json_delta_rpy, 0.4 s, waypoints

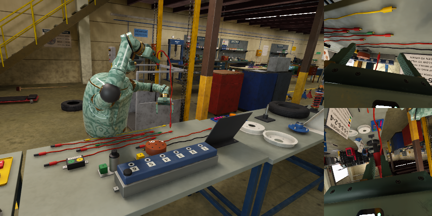R 418 -166 541, 58 67 -47, -76 65 0, 15. L 443 138 129, 16 -69 -71, 97 23 0, 110. Base. Camera 639 -1284 627, -15 94 -31, 98 17 6

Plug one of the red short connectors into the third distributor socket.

{"right": {"position": {"x": 0.7, "y": 0.2, "z": -53.6}, "rotation": {"roll": 0.0, "pitch": 0.1, "yaw": 0.1}, "grip": 0.00}, "left": {"position": {"x": -2.6, "y": -38.6, "z": -35.9}, "rotation": {"roll": 0.0, "pitch": 0.1, "yaw": 4.1}}, "base": {"forward": 0.0, "left": 0.1, "turn_left": 0.0}}
